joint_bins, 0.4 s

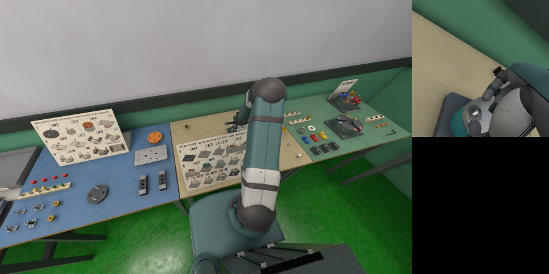R joints 19 44 107 -9 0, 611 -174 70, 0 1 -100, 94 -33 -1, 21, tips 16 22 107, 16 74 107, 6 43 74. Torso joints 694. Base. Camera 13 158 818, 59 -12 -80, -20 -98 0

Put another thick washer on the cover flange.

148 104 137 143 127 53 128 128 128 128 126 128 128 128 128 128 128 128 128
